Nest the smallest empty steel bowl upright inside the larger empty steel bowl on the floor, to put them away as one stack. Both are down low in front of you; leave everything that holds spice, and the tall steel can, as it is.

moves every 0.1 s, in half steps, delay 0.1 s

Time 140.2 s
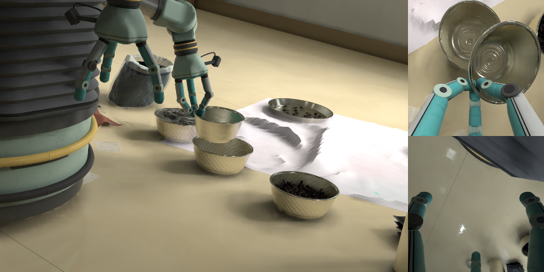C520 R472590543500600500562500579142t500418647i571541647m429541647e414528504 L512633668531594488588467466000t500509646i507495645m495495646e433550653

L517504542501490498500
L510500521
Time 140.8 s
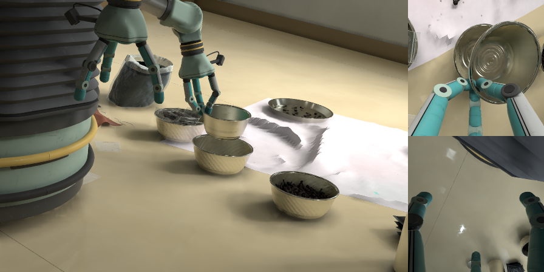C520 R472590543500600500562500579142t500418647i571541647m429541647e414528504 L516634677533594490590466473000t500509646i507495645m495495646e439548657

L499508502t500488494i488508492m513510491
L501522503t500490495i491506494m510508493
L503536504t500492496i493505495m508507494
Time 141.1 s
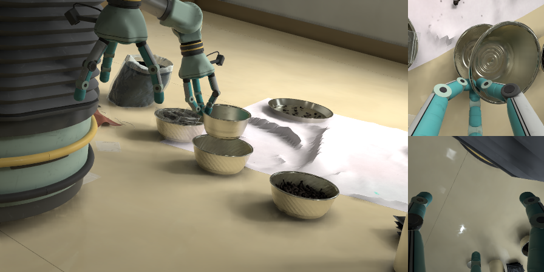C520 R472590543500600500562500579142t500418647i571541647m429541647e414528504 L516634677533594490590466473000t500509647i507495645m495495646e439548657

L503544504500498500500t500493496i494504496m507506495
L504550502t500493497i495504497m506506496
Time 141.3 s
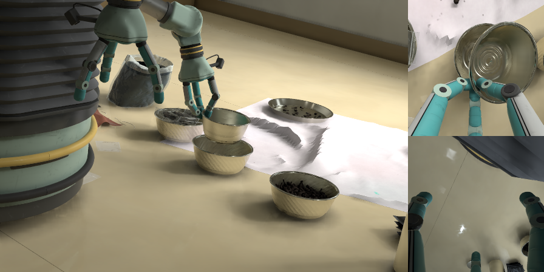C520 R472590543500600500562500579142t500418647i571541647m429541647e414528504 L516637677533594490590466473001t500509647i507495646m495495646e441548657

L503552504t500494497i496503497m505505496
L501548503i496503498m504505497
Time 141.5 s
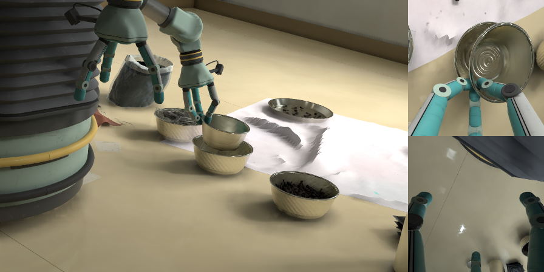C520 R472590543500600500562500579142t500418647i571541647m429541647e414528504 L516641677532594490590466473001t500510647i507495646m495495646e444547657

L499540502t500494497i497503498
L500530500
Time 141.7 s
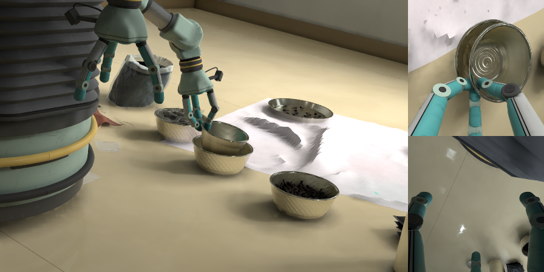C520 R472590543500600500562500579142t500418647i571541647m429541647e414528504 L517646678532594490590466474002t500510647i508495646m495495646e449546657

L500522500
L500512500
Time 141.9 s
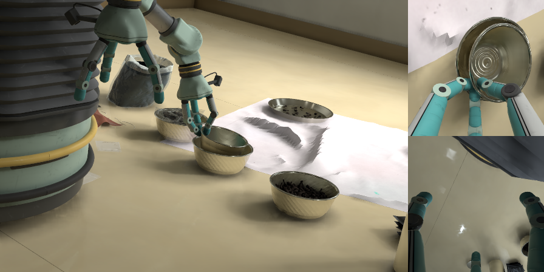C520 R472590543500600500562500579142t500418647i571541647m429541647e414528504 L517649678532594490590466474002t500510647i508495646m495495646e453545657

Lm503504498
Lt500495498
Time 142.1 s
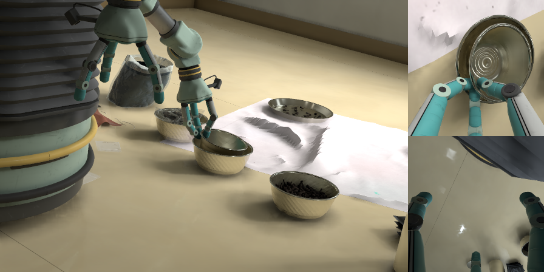C520 R472590543500600500562500579142t500418647i571541647m429541647e414528504 L517651678532594491590466474002t500510647i508495646m495495646e456544658

hold
hold
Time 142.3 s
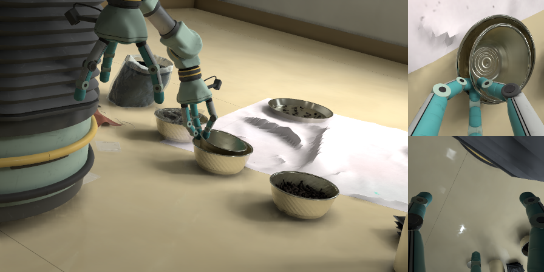C520 R472590543500600500562500579142t500418647i571541647m429541647e414528504 L517651678532594491590466474002t500510647i508495646m495495646e457544658

Lt500496498i498502499m503503498
Lt500498499i499501499m501501499
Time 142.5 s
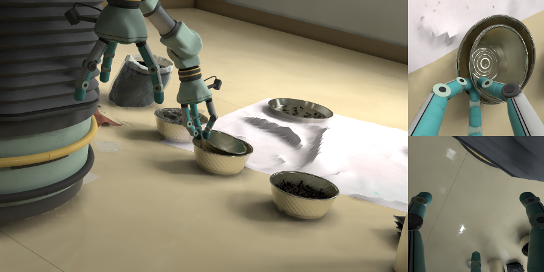C520 R472590543500600500562500579142t500418647i571541647m429541647e414528504 L517651678532594491590466474002t500511648i508495646m495495646e457544658

Lt500501500i501500500m499500500
Lt500502500i502499500m498499500
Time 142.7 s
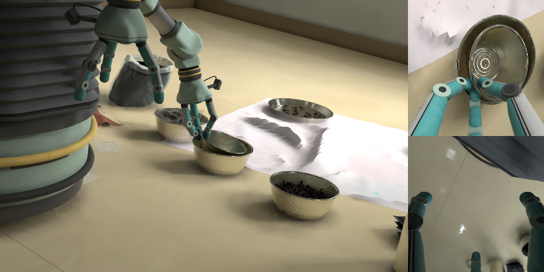C520 R472590543500600500562500579142t500418647i571541647m429541647e414528504 L517651678532594491590466474003t500511648i508494646m495495646e457544658

Lt500503500i503498500m497498500
Lt500504500i504498500m496498500
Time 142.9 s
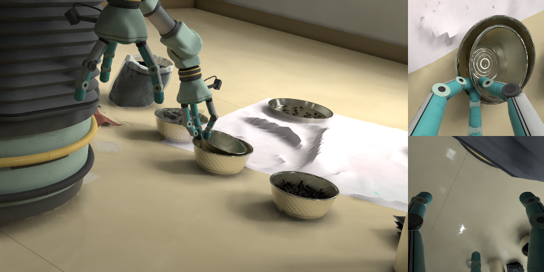C520 R472590543500600500562500579142t500418647i571541647m429541647e414528504 L517651678533594491590466474005t500512648i509494646m494494646e457544658

Lt500507499i506497500m492496500
Lt500505499m492497500
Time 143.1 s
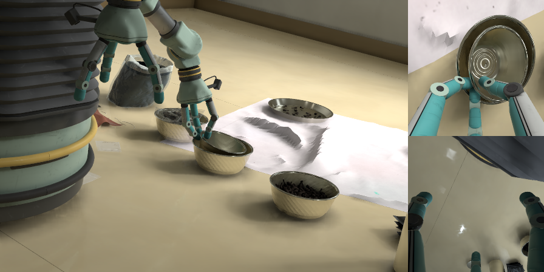C520 R472590543500600500562500579142t500418647i571541647m429541647e414528504 L517651678533594491590466474008t500514648i510493646m493493646e457544658

Li503498501
Li503499501m496499501
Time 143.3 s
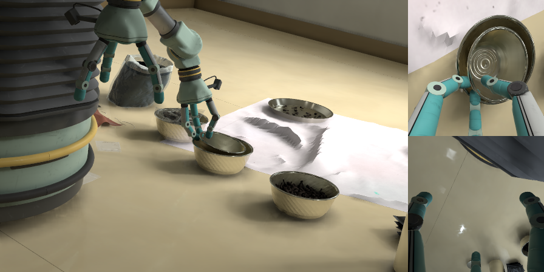C520 R472590543500600500562500579142t500418647i571541647m429541647e414528504 L517651678533594491590466474018t500519647i514492646m487491646e457544658

Lm497499501
L498492499t500499500i503499501
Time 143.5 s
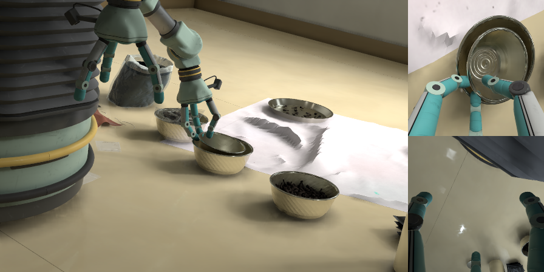C520 R472590543500600500562500579142t500418647i571541647m429541647e414528504 L517651678533594491590466474020t500519647i515491646m485491646e457544658

L498486499t500502500i505497501m495498501
L496482500i505497501m495498501
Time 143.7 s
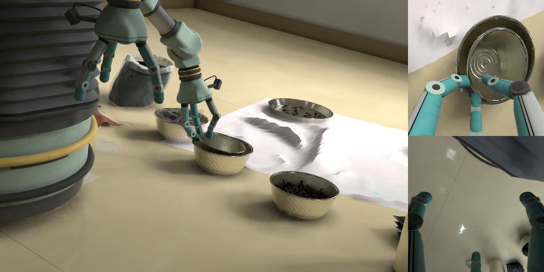C520 R472590543500600500562500579142t500418647i571541647m429541647e414528504 L517651678533594491590466474021t500519647i516491646m484491646e456544658

L490480502t500504500m496498500
L484478505t500504500i502498500
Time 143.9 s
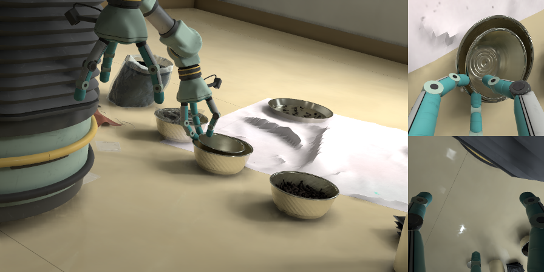C520 R472590543500600500562500579142t500418647i571541647m429541647e414528504 L517650678532594491590466474027t500521647i519489647m481489647e454545657

L479476505t500504500i502499500m498499500
L479462505t500511500i509495500m492495500
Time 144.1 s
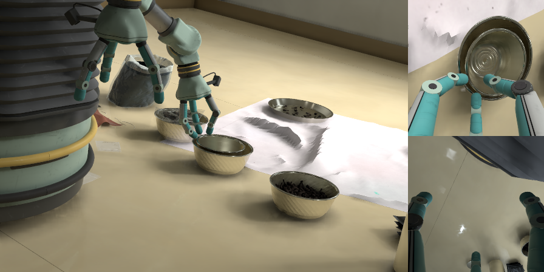C520 R472590543500600500562500579142t500418647i571541647m429541647e414528504 L515648678532594491590466474031t500523647i520488647m479488647e451546657

L481446506t500512500i510494500m490494500
L478426507
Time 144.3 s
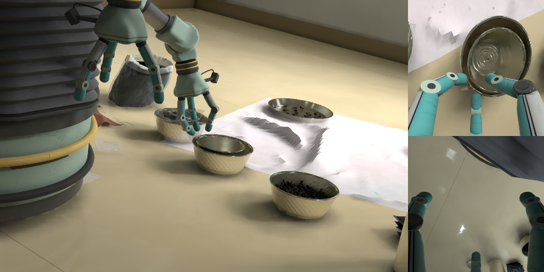C520 R472590543500600500562500579142t500418647i571541647m429541647e414528504 L514646679533594491590466474037t500527647i523487647m477487647e446547657

L477412506
L476404508
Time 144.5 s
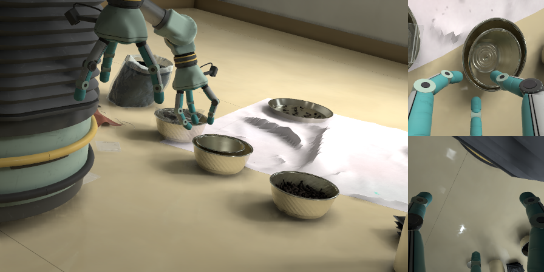C520 R472590543500600500562500579142t500418647i571541647m429541647e414528504 L512641679533594491590466474052t500535647i529483647m471483647e440548658

L476406508e432496515
L478416507
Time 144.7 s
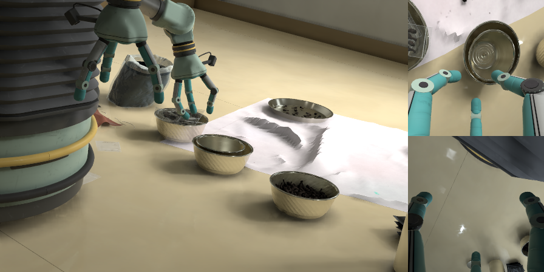C520 R472590543500600500562500579142t500418647i571541647m429541647e414528504 L510634680533594491590466474055t500536647i531482647m469482647e434548658

L482430504
L487454503
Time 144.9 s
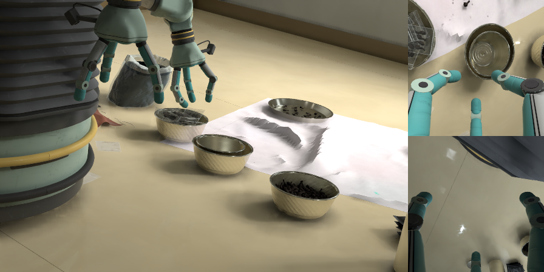C520 R472590543500600500562500579142t500418647i571541647m429541647e414528504 L509627680533594491590466474056t500536647i531482647m469482647e429548659

hold
hold
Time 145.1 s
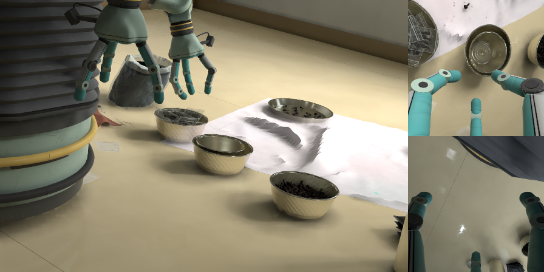C520 R472590543500600500562500579142t500418647i571541647m429541647e414528504 L507622680533594491590466474056t500536647i531482647m469482647e426547660

hold
hold
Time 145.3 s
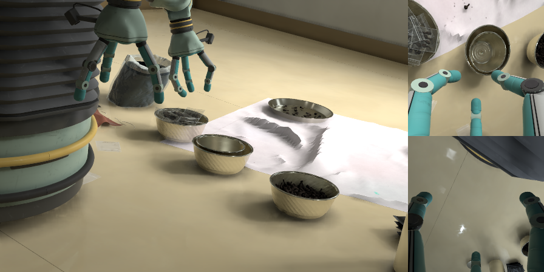C520 R472590543500600500562500579142t500418647i571541647m429541647e414528504 L507621681533594491590466474056t500536647i531482647m469482647e425547660

hold
hold
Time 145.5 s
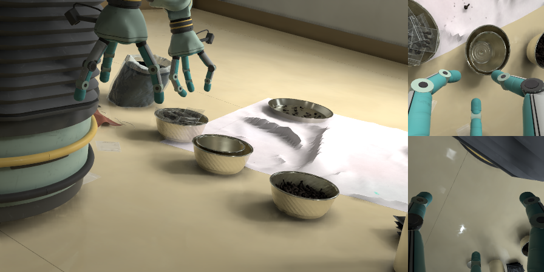C520 R472590543500600500562500579142t500418647i571541647m429541647e414528504 L507621681533594491590466474056t500536647i531482647m469482647e425547660

hold
hold
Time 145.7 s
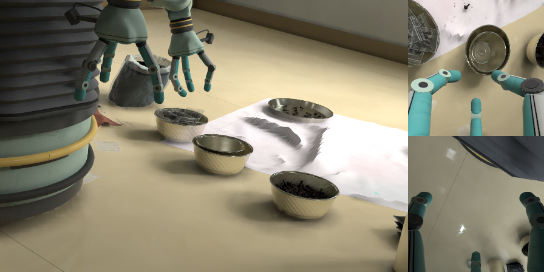C520 R472590543500600500562500579142t500418647i571541647m429541647e414528504 L507621681533594491590466474056t500536647i531482647m469482647e425547660

hold
hold
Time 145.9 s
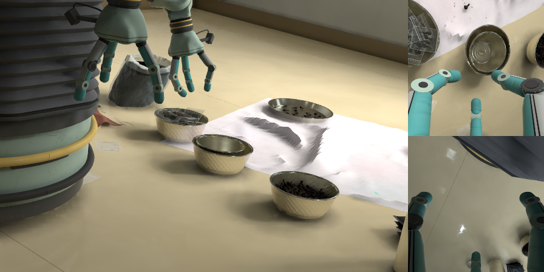C520 R472590543500600500562500579142t500418647i571541647m429541647e414528504 L507621681533594491590466474056t500536647i531482647m469482647e425547660

hold
hold
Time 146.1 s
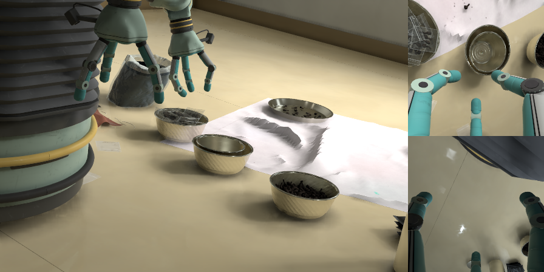C520 R472590543500600500562500579142t500418647i571541647m429541647e414528504 L507621681533594491590466474056t500536647i531482647m469482647e425547660

done
